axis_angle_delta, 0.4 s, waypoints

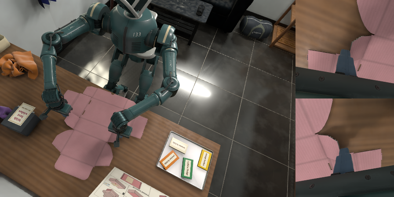R 604 -164 54, 0 -1 -100, 0 -100 1, 0. L 602 168 55, 1 1 -100, 0 -100 -1, 0. Base. Camera 850 302 974, -49 -7 -87, -33 94 11

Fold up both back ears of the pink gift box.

right position: 0.0 4.2 1.9; rotation: 1.00 0.02 0.00 2.8
left position: -0.1 -4.1 1.9; rotation: -0.98 0.17 -0.07 2.6
base: 0.0 0.0 0.0
